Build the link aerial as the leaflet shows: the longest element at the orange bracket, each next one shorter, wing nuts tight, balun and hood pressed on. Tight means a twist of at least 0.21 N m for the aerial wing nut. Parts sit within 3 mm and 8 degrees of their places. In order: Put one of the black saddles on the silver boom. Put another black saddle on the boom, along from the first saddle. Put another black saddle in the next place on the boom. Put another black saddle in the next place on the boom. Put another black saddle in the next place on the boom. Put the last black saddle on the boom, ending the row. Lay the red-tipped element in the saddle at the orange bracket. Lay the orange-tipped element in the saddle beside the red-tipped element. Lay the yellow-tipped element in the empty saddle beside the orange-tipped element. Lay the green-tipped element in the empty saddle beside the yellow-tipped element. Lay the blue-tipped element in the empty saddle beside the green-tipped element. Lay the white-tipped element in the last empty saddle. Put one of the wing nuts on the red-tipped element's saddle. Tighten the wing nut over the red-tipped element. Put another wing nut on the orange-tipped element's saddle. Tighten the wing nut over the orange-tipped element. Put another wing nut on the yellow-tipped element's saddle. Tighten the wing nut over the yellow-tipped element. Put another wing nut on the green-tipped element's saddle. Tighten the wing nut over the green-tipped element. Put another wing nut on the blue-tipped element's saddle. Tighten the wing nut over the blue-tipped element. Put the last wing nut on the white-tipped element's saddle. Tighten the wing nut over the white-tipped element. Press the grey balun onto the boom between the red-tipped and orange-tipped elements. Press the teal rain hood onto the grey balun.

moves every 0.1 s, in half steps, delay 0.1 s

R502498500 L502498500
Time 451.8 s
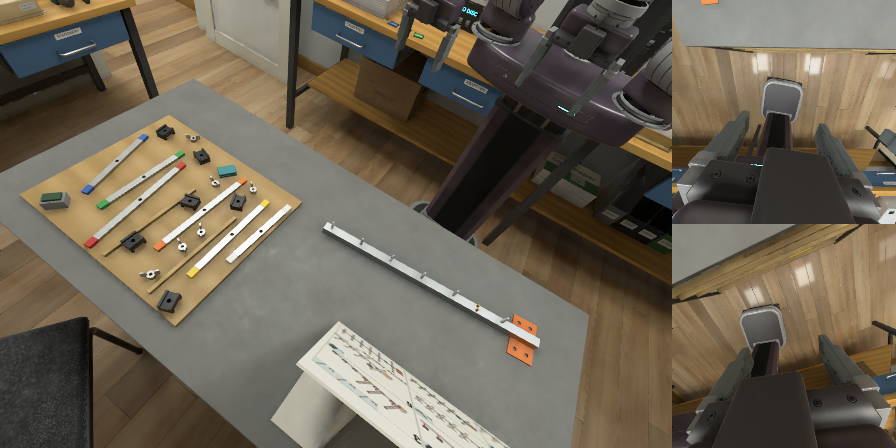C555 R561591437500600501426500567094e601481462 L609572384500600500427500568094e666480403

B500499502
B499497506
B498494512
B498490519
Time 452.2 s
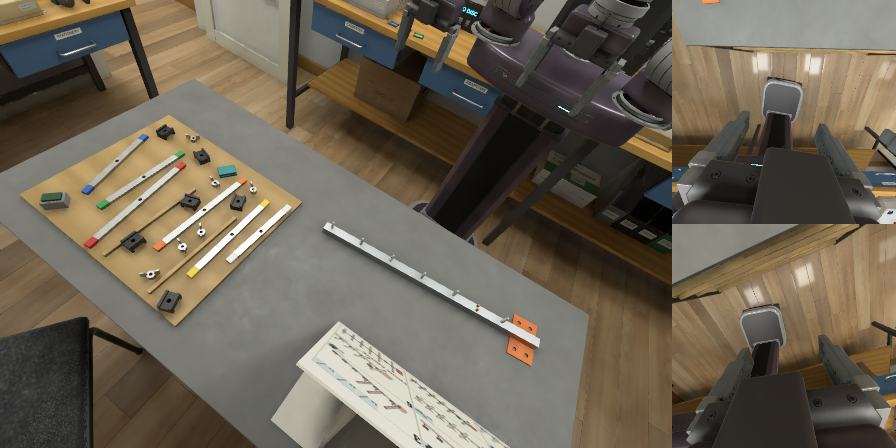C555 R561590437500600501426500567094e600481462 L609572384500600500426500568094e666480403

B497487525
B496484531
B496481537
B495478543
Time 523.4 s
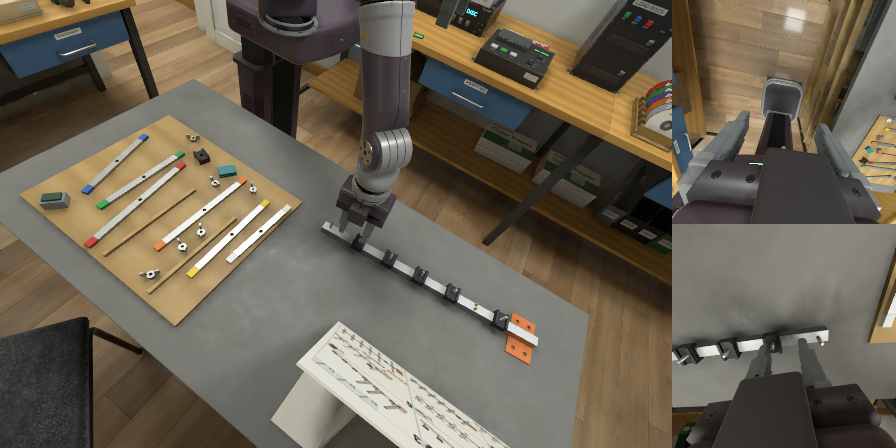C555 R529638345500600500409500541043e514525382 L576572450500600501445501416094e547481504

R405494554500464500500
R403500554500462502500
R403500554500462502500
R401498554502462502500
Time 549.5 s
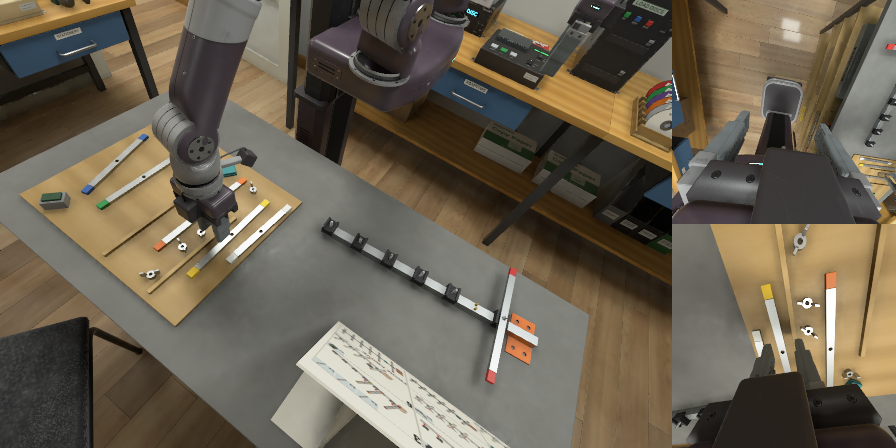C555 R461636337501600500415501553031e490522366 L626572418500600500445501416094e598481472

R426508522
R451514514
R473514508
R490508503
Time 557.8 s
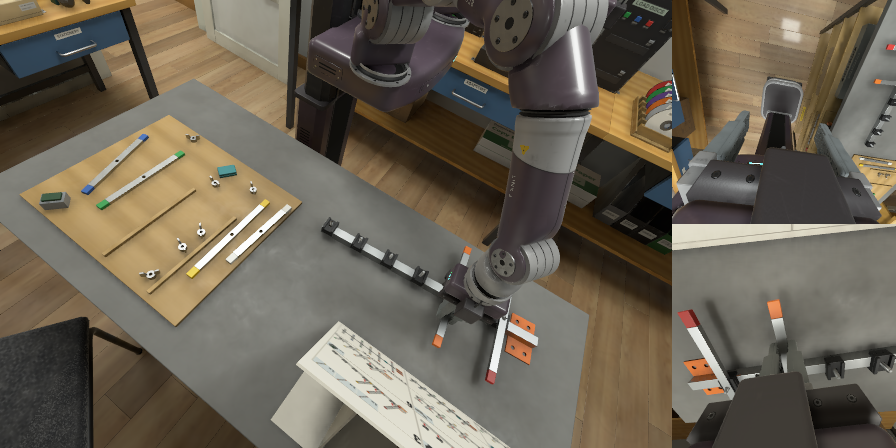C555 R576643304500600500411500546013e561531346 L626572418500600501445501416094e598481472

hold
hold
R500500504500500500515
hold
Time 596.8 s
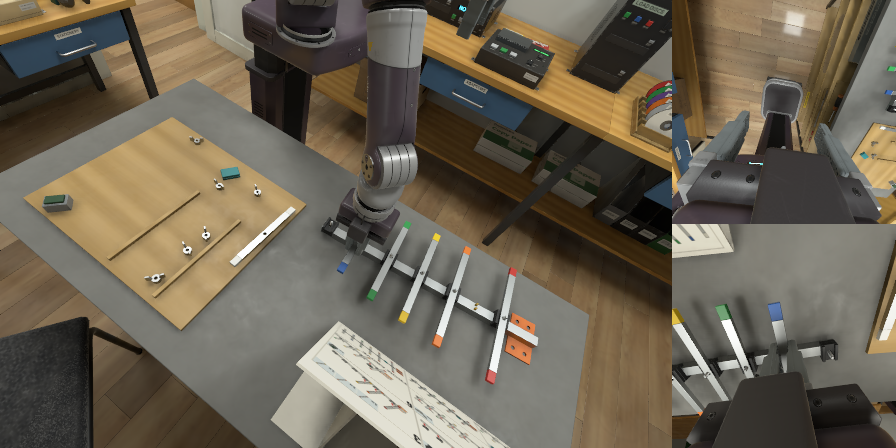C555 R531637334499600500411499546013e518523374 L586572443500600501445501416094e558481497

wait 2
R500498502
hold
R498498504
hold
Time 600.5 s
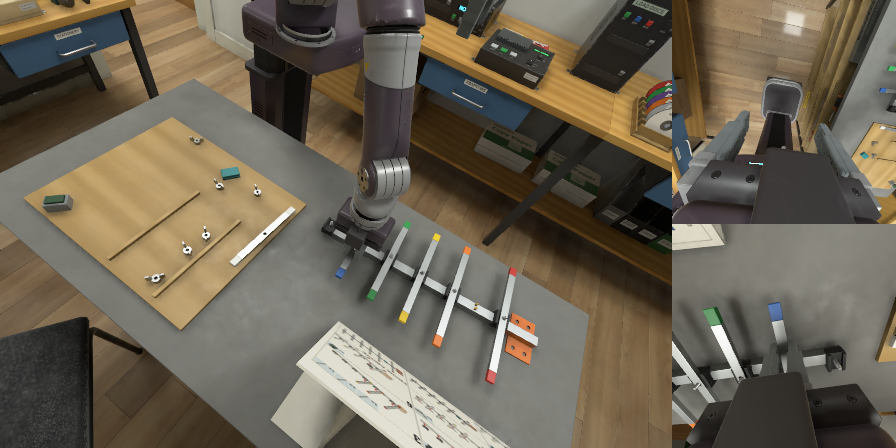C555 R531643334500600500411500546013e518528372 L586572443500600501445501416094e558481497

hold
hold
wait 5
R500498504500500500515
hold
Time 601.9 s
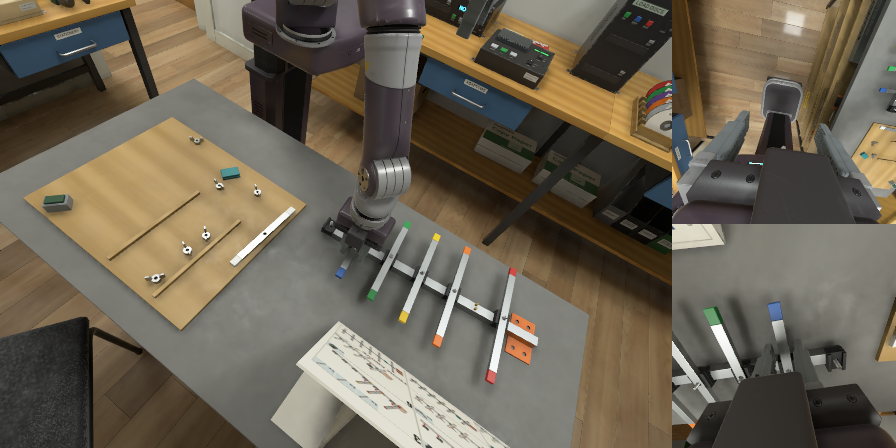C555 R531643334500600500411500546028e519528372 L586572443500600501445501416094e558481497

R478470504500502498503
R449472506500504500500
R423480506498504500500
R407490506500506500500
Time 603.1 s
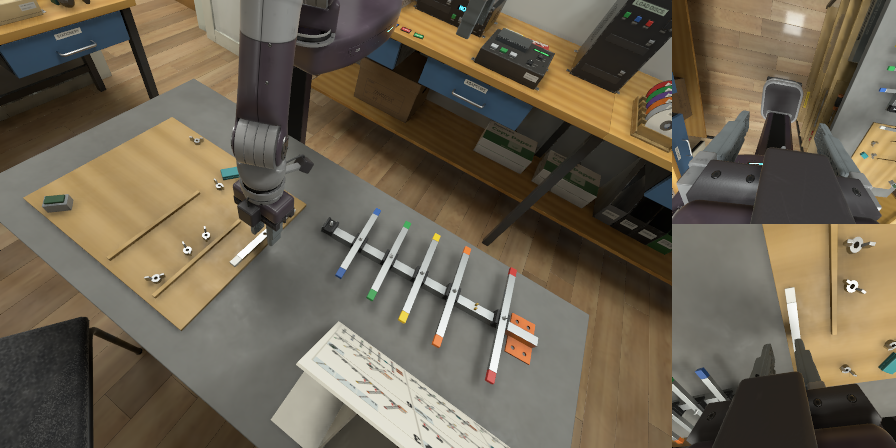C555 R485637337501600499417501556031e490520374 L586572443500600501445501416094e558481496

R482514502
R494506501
R498502502
R500500502500500500500
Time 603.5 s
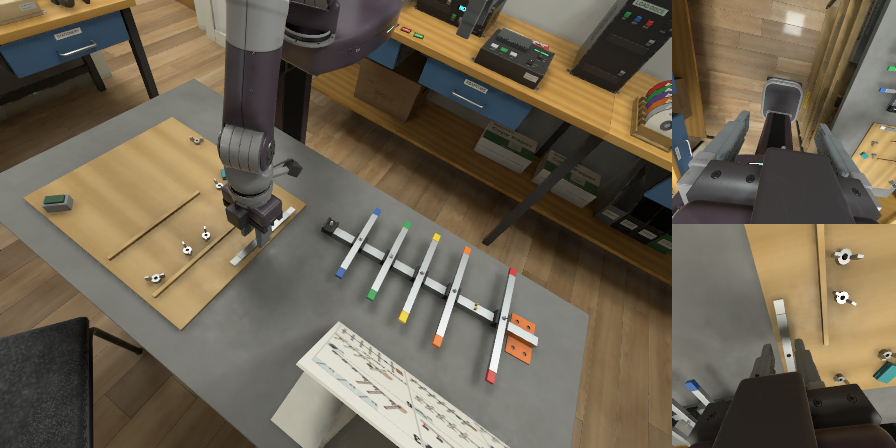C555 R482640337500600500417500556031e487522373 L586572443500600501445501416094e558481497

R500498502
hold
hold
R496500500
R490506497500502500500
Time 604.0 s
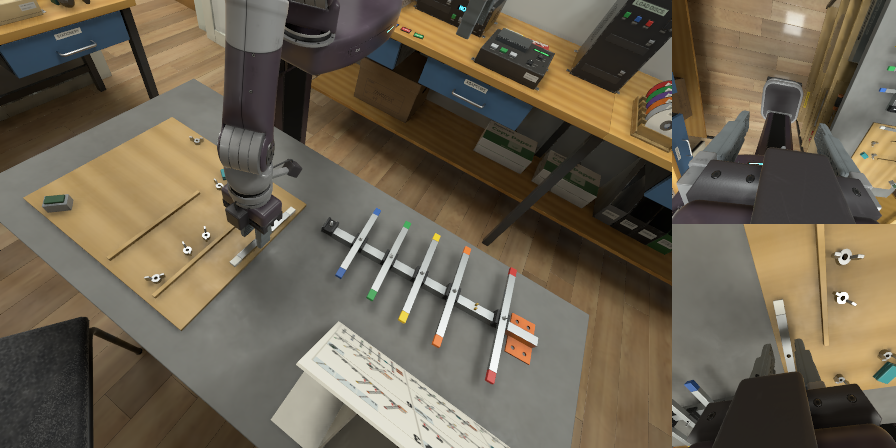C555 R482640337500600500417500556031e487523373 L586572443500600501445501416094e558481497

R490514497
R494522501
R498524502
R500520502
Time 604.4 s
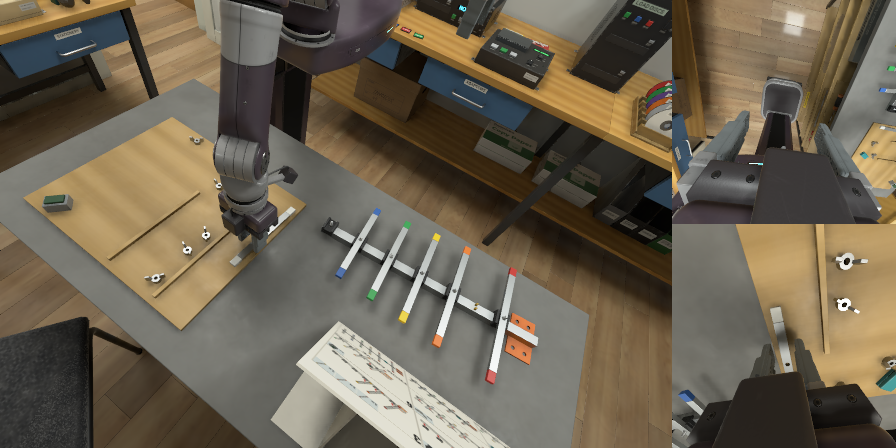C555 R480644336500600500418500557031e486526372 L586572443500600501445501416094e558481497

R500514502
R500506502
hold
hold
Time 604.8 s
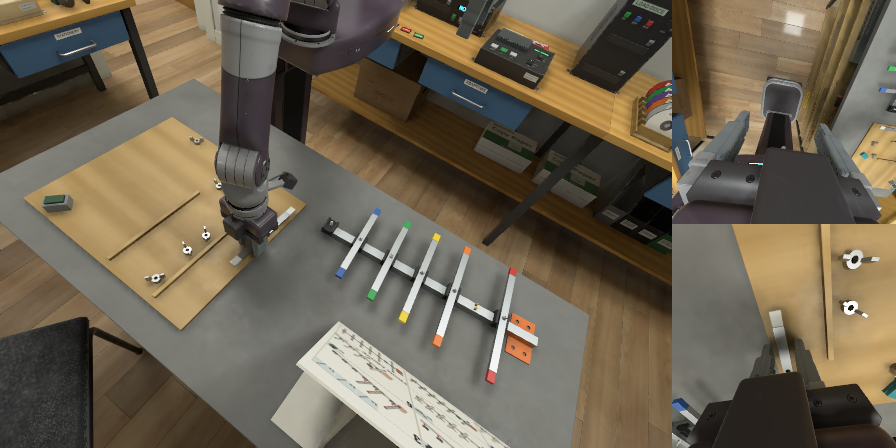C555 R480647336500600500418500557031e486529370 L586572443500600501445501416094e558481497

R500498502500500500469
hold
hold
hold
R500494502
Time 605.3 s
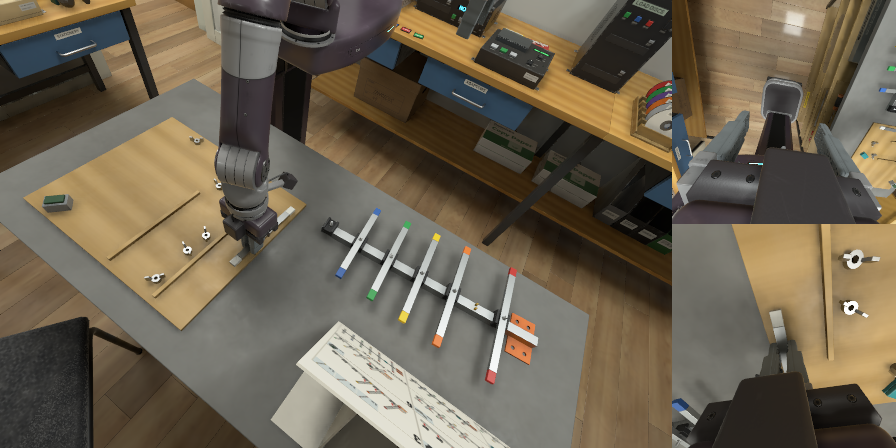C555 R480648336500600500418500557013e486529370 L586572443500600501445501416094e558481497

R500478502
R504462504
R517444507500498500500
R537440511500496500500
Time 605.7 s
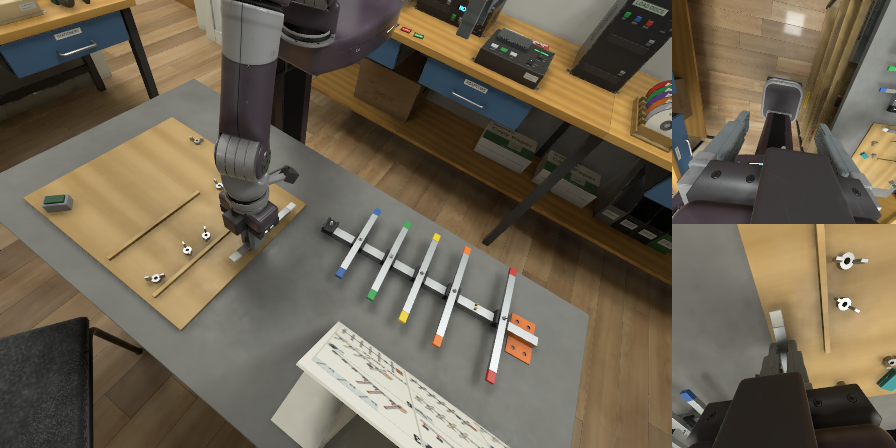C555 R481642336500600500418500557013e486525372 L586572443500600501445501416094e558481497

R565456515500492500500
R587478519502490500500
R595492520502490500500
R593498520500490498500
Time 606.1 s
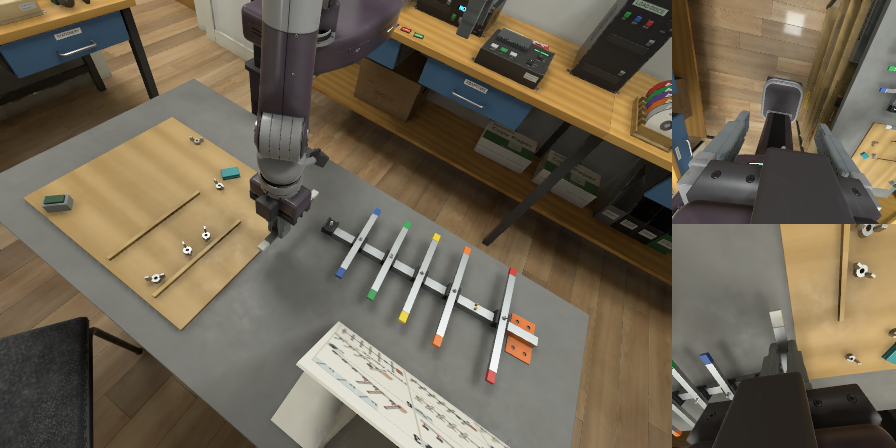C555 R493634339499600500415500553013e495517376 L586572443500600501445501416094e558481497

R583502519500492498500
R569504518500494498500
R549508514500496498500
R531510509
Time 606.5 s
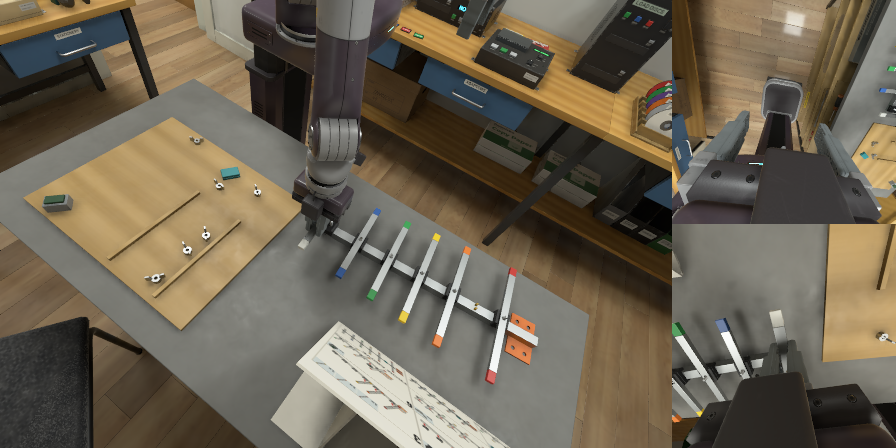C555 R512635342499600500412499547013e506517377 L586572443500600501445501416094e558481496

R514508505
R504504502
R500500502
R500498504500498500500
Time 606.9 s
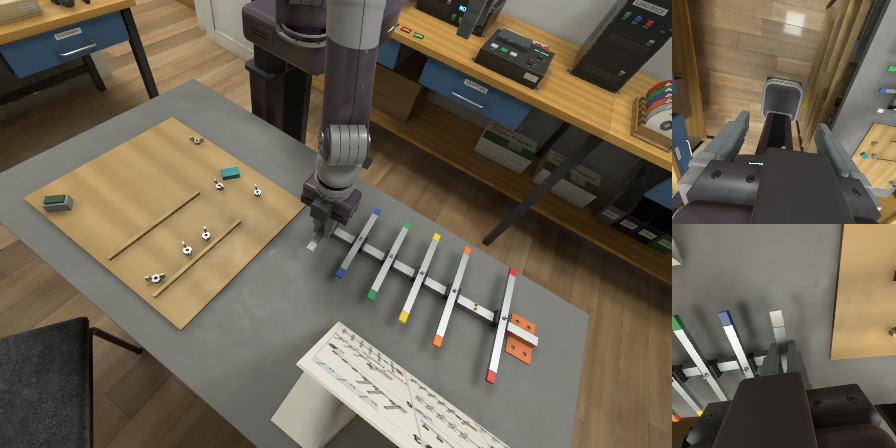C555 R515637343500600500412500547013e509518377 L586572442500600501445501416094e558481496

hold
hold
hold
R500502502
R502506502
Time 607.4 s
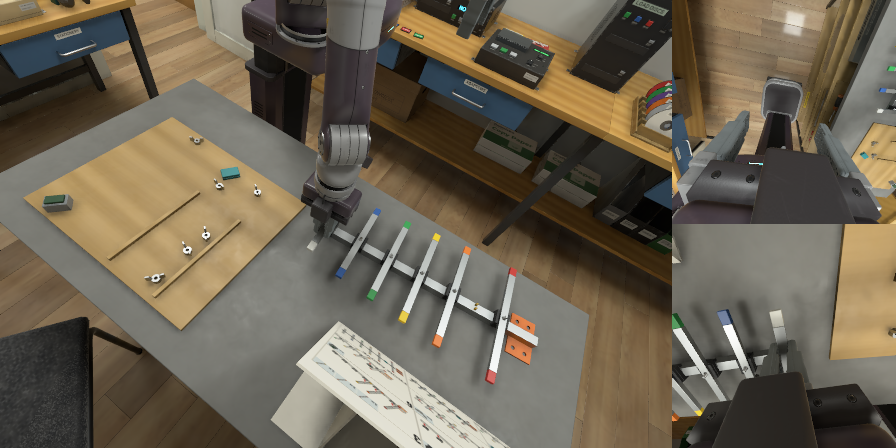C555 R515637343500600500411500546013e509518377 L586572443500600501445501416094e558481496

R502506504
R500506504
R500508504
R500508502
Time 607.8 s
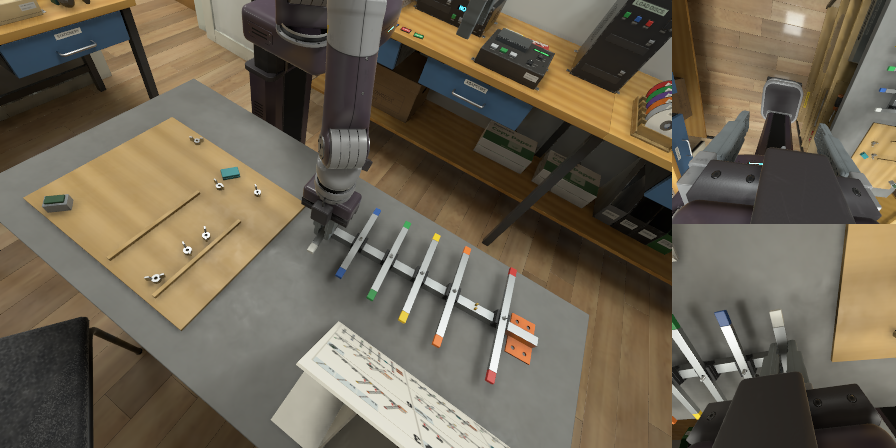C555 R515639343500600500411500546013e509520376 L586572443500600501445501416094e558481496

R498508502
R498508502
R500508504
R500508504
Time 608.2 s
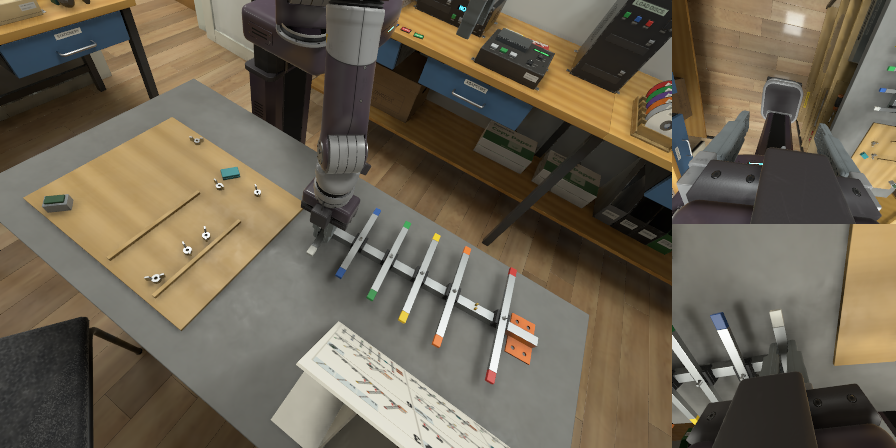C555 R515642343500600500411500546013e509522375 L586572443500600501445501416094e558481497

R500506504
R498504502
hold
R500498502
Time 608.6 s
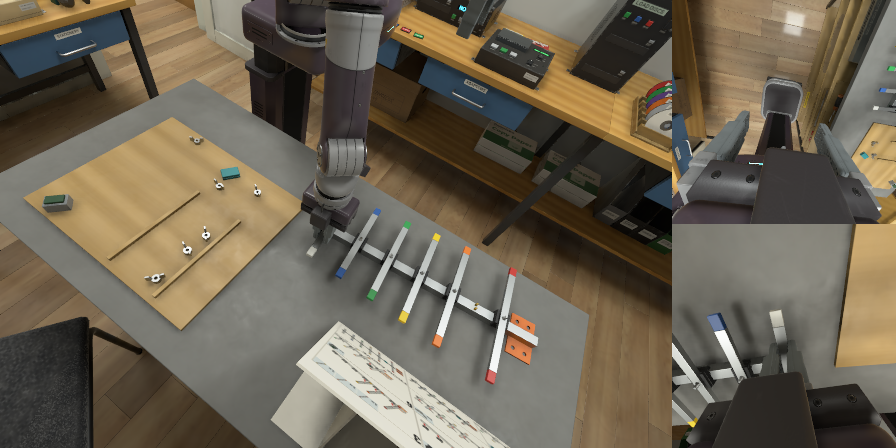C555 R515643343500600500411500546013e509523374 L586572443500600501445501416094e558481497

hold
hold
hold
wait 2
R498498502500500500515
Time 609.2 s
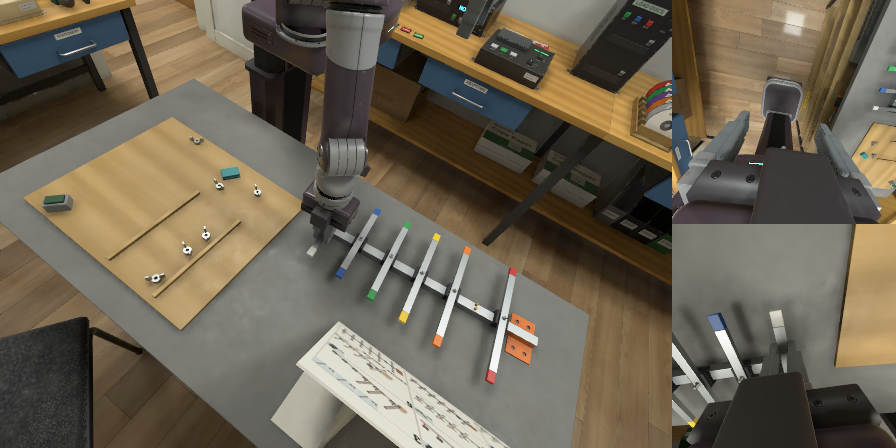C555 R515643343500600500411500546013e509523374 L586572443500600501445501416094e558481496

hold
R500496504498500500496
R500484504
R496468506
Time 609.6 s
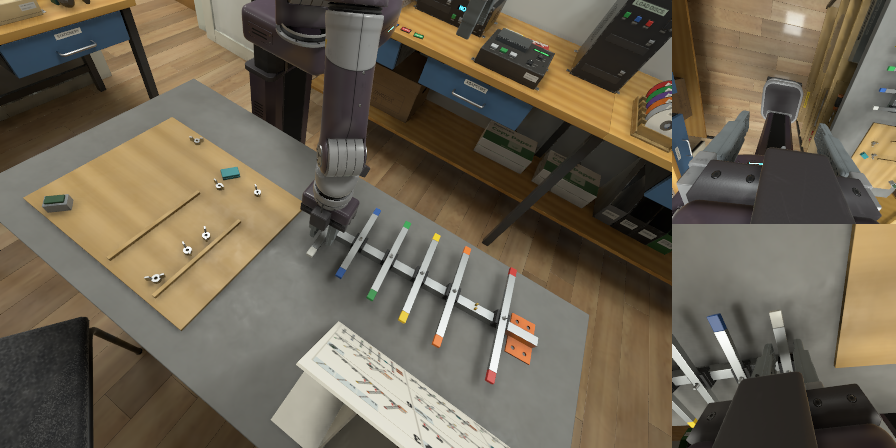C555 R515643343500600500411500546026e509523375 L586572442500600501445501416094e558481496

R472466522500506500500
R444476546500514500500
R425488560500524500500
R416494563500530500500
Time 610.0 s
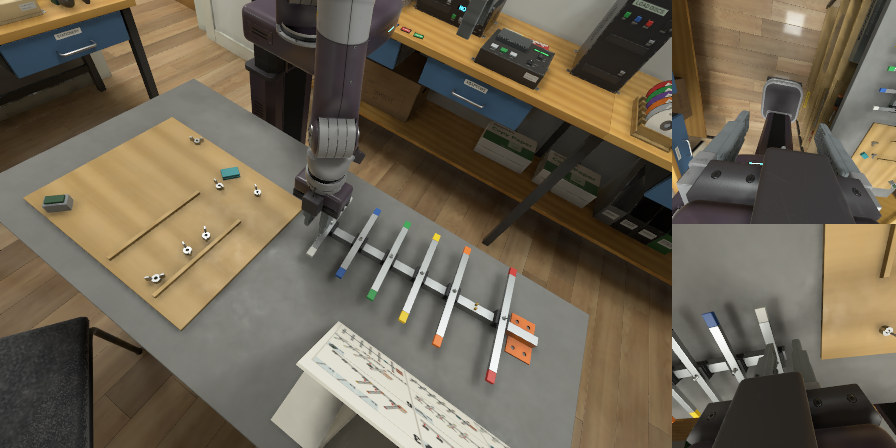C555 R509637348500600499414500550024e505516378 L587572443500600501445501416094e558481496

R414498565502532500500
R414500567502532502500
R414500567500534502500
R414498567500534502500
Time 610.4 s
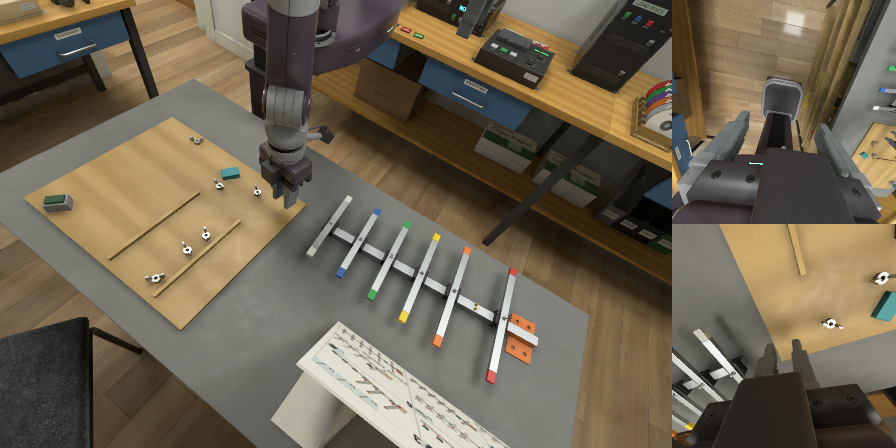C555 R491636361501600500427501569024e493512383 L586572443500600501445501416094e558481496

R414498569502532502500
R414500567502532502500
R414500567502534500500
R414498567500532500500e436500551 Le500500498
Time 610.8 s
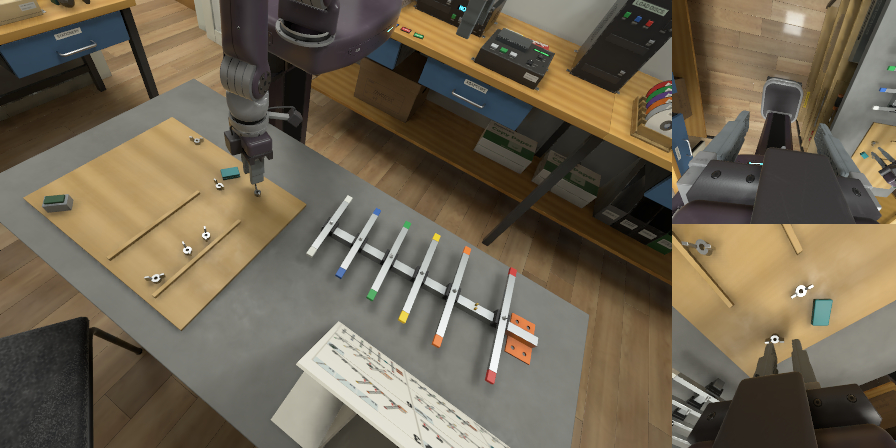C555 R476636374500600499444501583024e478510389 L586572443500600501445501416094e558481496

R412498567500532502500e437502555
R414500569502534502500e436502547
R416500569502534502500e436504547
R414500567502532502500e442504551
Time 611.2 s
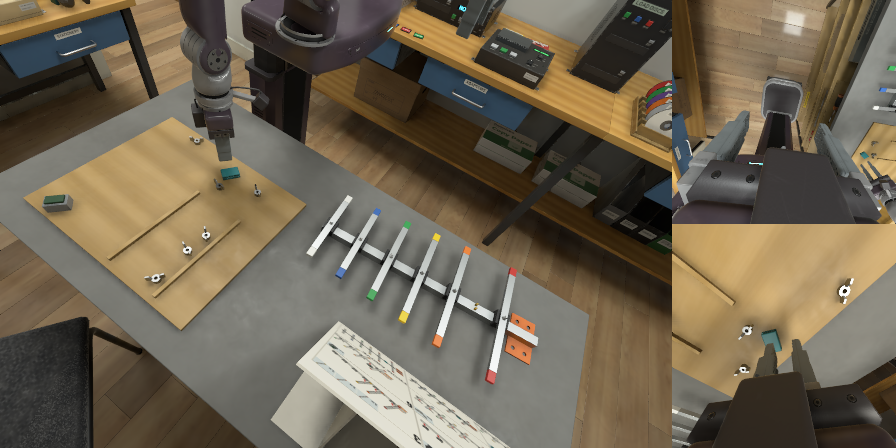C555 R455636390501600499469501595024e464510401 L586572443500600501445501416094e558481496

R420502564502528502500e448508548
R431504556502522502500e456510543
R448510544500514502500e467514533 Le500498500
R465516529500508502500e472518520
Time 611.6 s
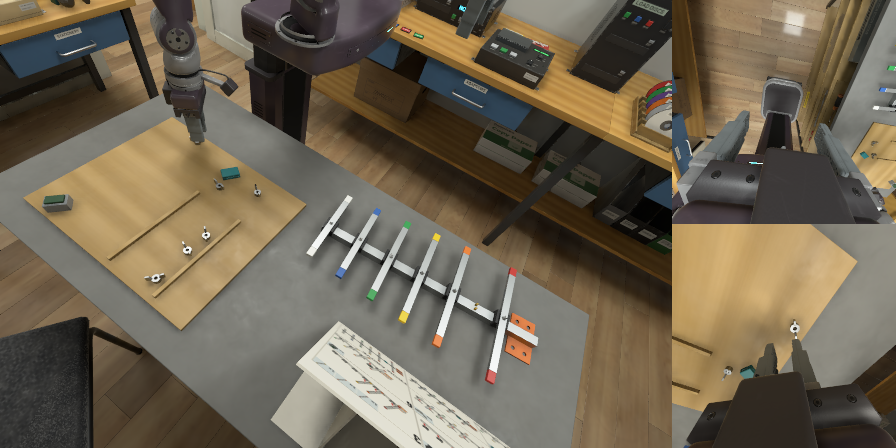C555 R439637402500600500490501599024e453511411 L586572443500600501445501416094e558481497

R483514515502504502500e482516504
R494508505e492510497
Re498504498
hold
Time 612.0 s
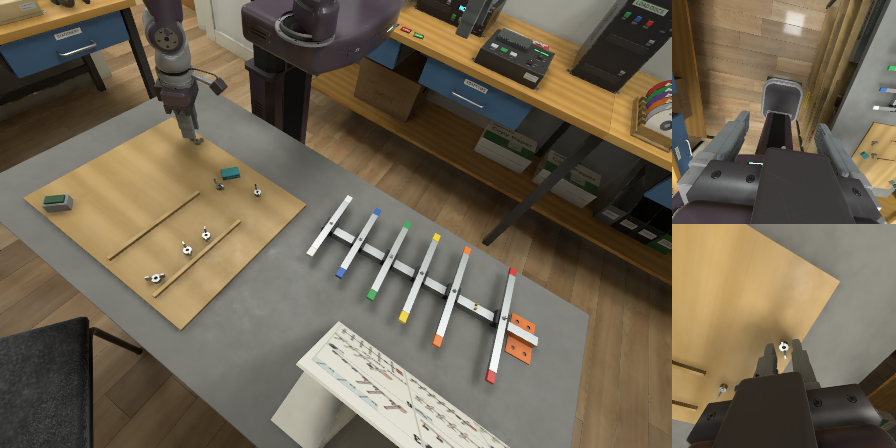C555 R434640406500600500493500600024e449515413 L586572443500600501445501416094e558481496

hold
hold
hold
R502498500
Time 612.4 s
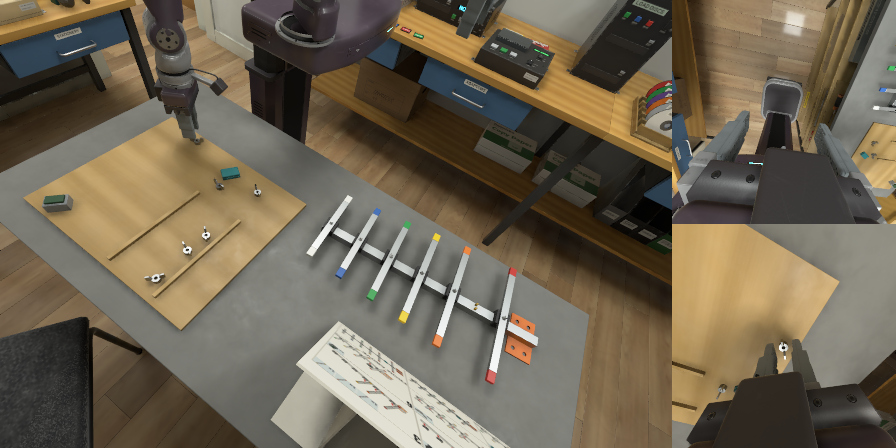C555 R434640406500600500493500600024e449515413 L586572443500600500445501416094e558481497

hold
hold
R510498501500502500500
R518500499
R512508499
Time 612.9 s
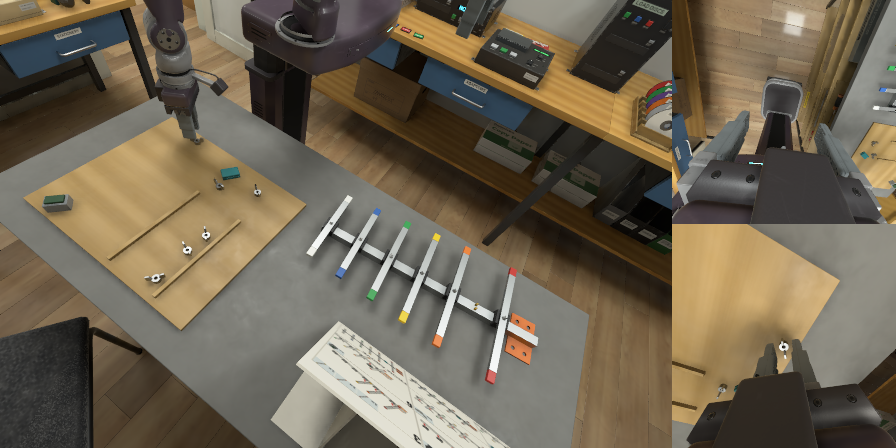C555 R435640406500600500494500600024e449514413 L586572443500600501445501416094e558481497

R504514500
R502518502
R502518502
R502512502
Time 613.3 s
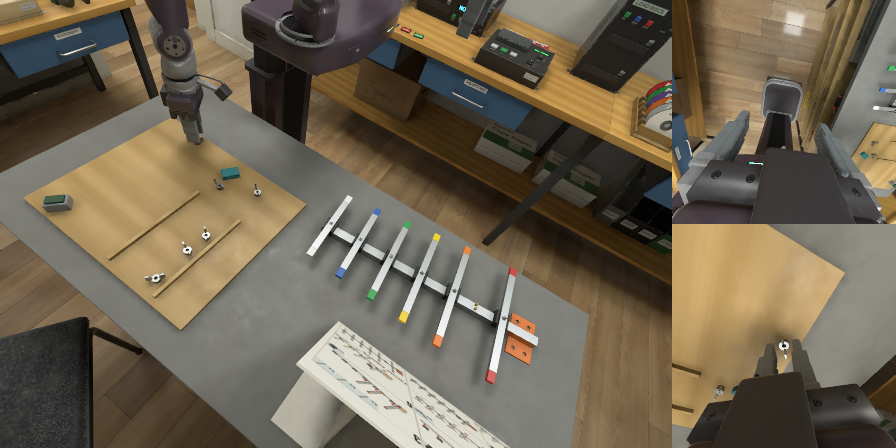C555 R436643406500600500494500600024e448517412 L586572443500600501445501416094e558481496

R502506502
hold
hold
R500498500500500500476
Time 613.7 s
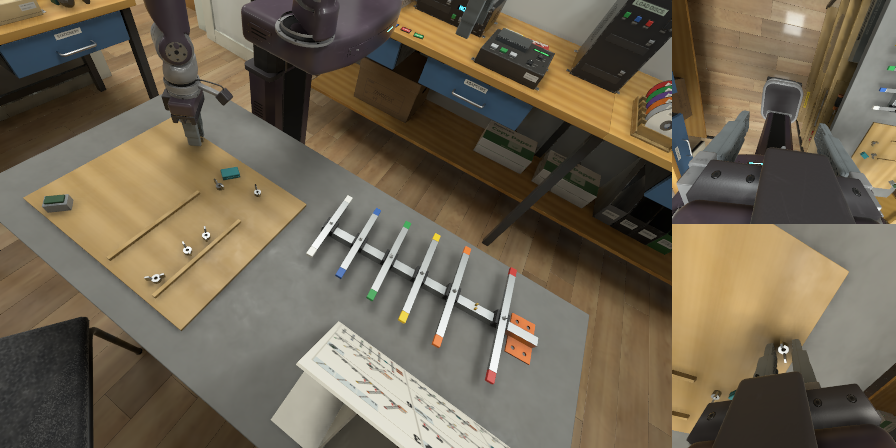C555 R436645406500600500494500600024e447519411 L586572443500600500445501416094e558481497

hold
hold
hold
R502494502
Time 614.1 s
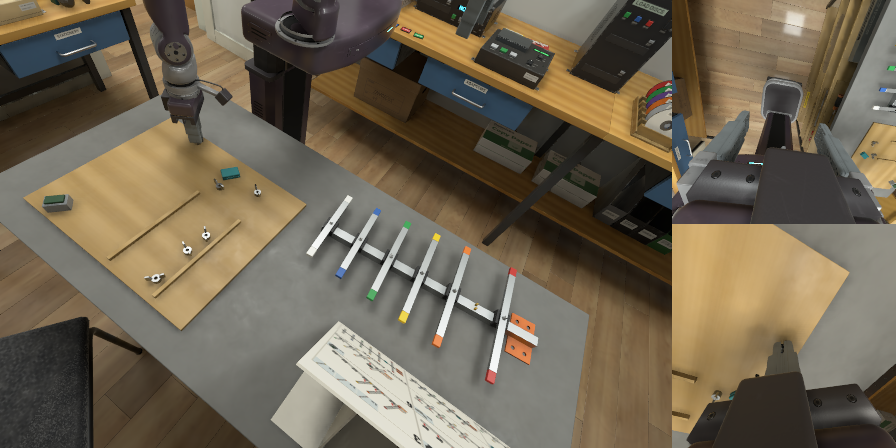C555 R436645406500600500494500600002e447519411 L586572443500600501445501416094e558481496

R502480502
R506460500
R523442492500498500500
R542434479500494500500
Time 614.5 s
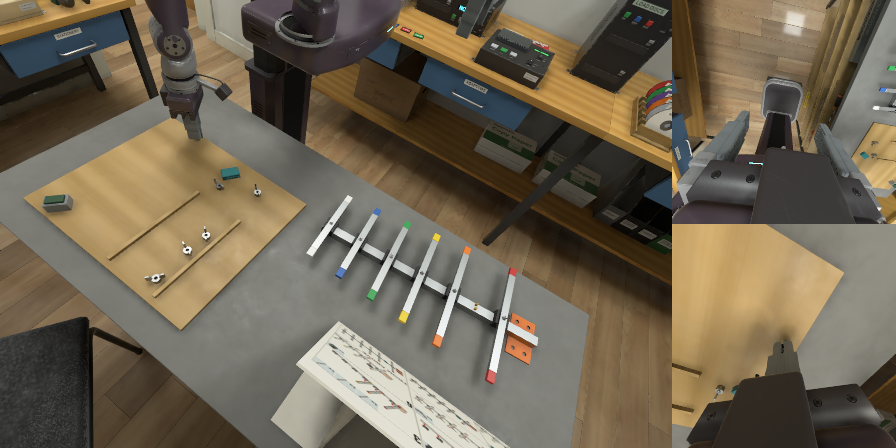C555 R436641406500600500494500600002e450515412 L586572443500600501445501416094e558481497

R565450463500488498500
R586474451500484498500
R597492446500480498500
R599498446498478498500
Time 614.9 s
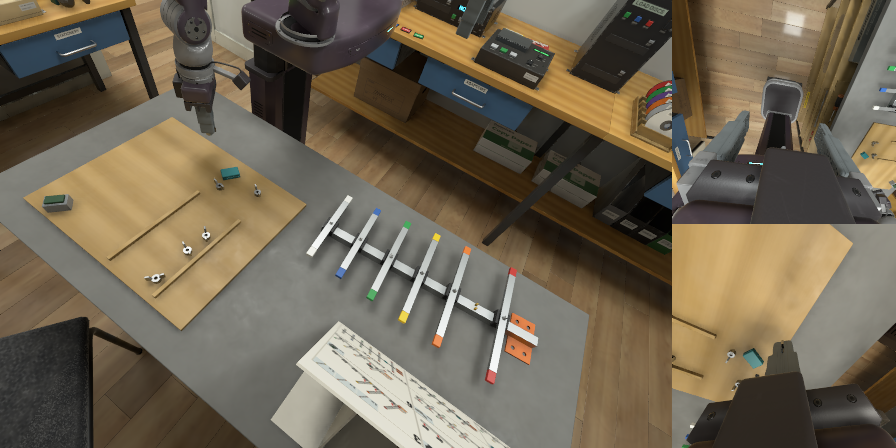C555 R447631400499600500488500599002e463505409 L586572443500600500445501416094e558481496

R601500444498476498500
R601498446498476498500
R601498446498478498500
R603498446500478498500
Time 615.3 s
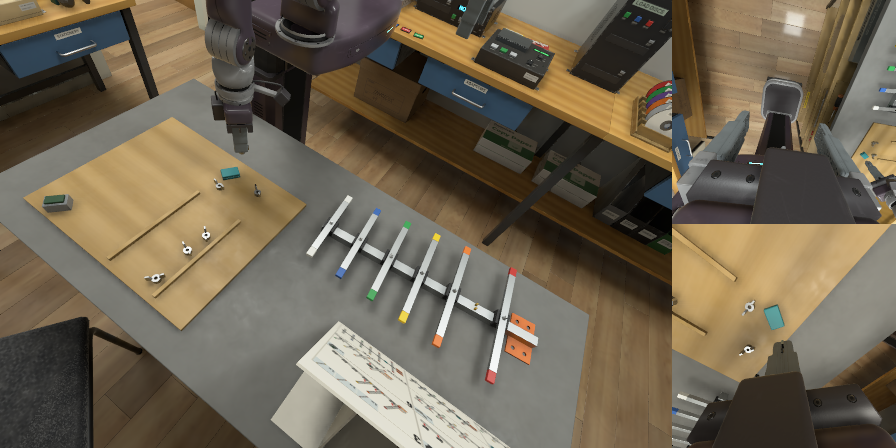C555 R470630386499600500470500595002e477504399 L586572443500600501445501416094e558481496

R603498446500478498500
R601500446498478496500
R601500448498478496500
R601498448498478496500
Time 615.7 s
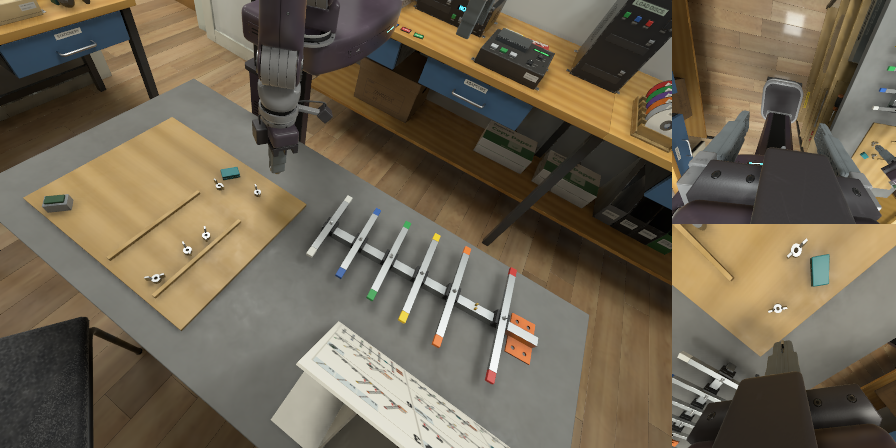C555 R490630374499600500455499589002e493505392 L586572443500600501445501416094e558481496

R601498448500478496500
R601498448500478498500
R601498448498476498500
R599498448498476496500
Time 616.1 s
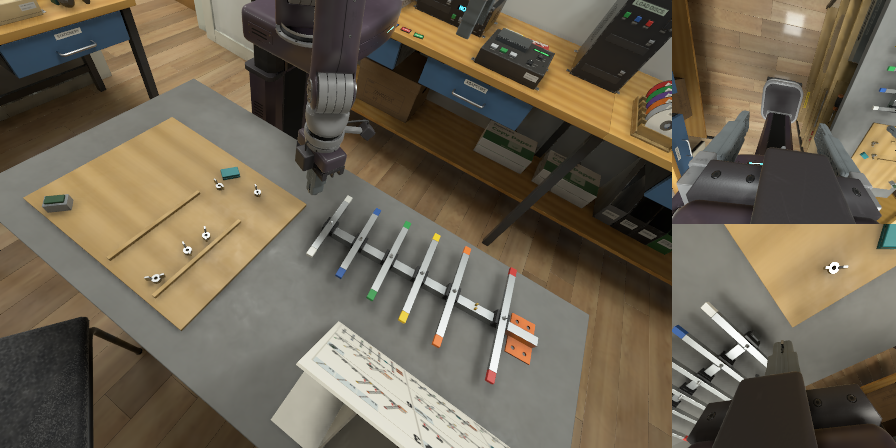C555 R511630362499600500441499581002e507508388 L586572443500600501445501416094e558481497

R599498448500478496500
R597496448500478498500
R597496448498478498500
R599498448498478498500
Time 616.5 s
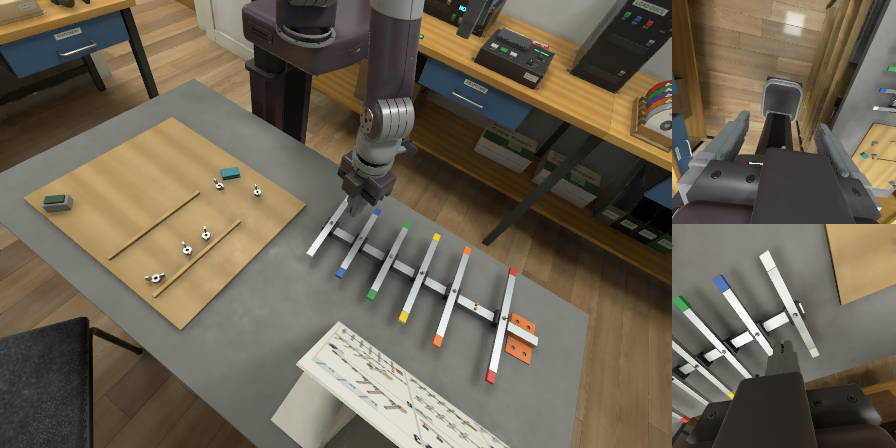C555 R532630350499600501428499570002e519513384 L586572443500600501445501416094e558481497

R597498448498478498500
R596498450498476498500
R596498450498478498500
R592498451500480498500
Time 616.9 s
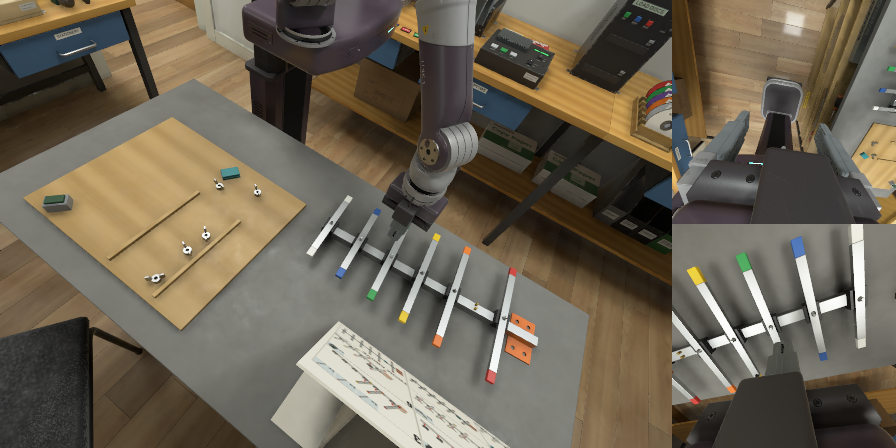C555 R553630338499600500418499557002e530522380 L586572443500600501445501416094e558481497

R582498457500486498500
R567498465498490498500
R548498476
R529498486498496498500
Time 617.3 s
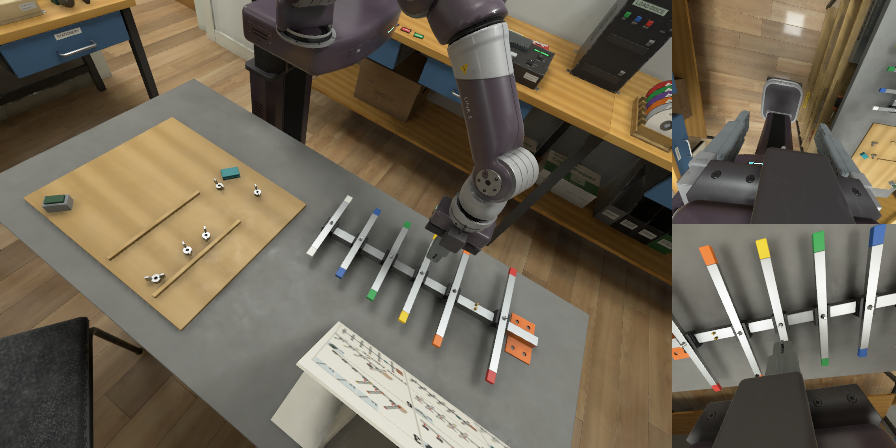C555 R570630328499600501412499547002e538534376 L587572442500600501445501416094e558481497

R514498495
hold
hold
hold
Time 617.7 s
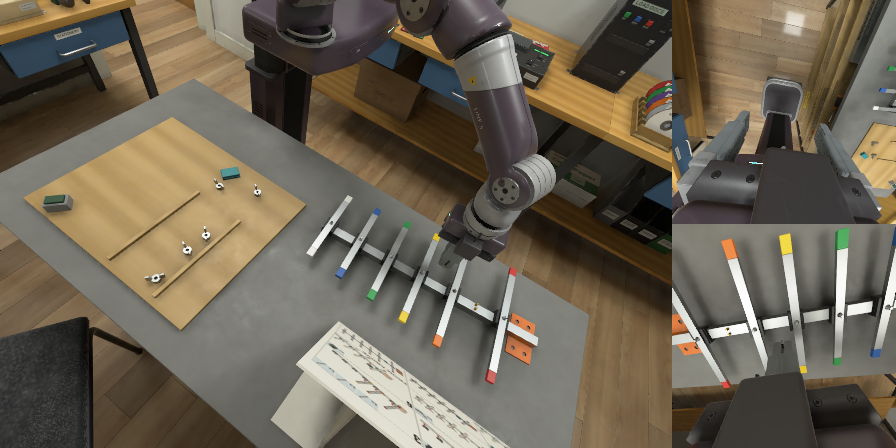C555 R574630326500600500411500546002e540538375 L586572443500600501445501416094e558481497

hold
hold
R498498504
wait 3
B503500500
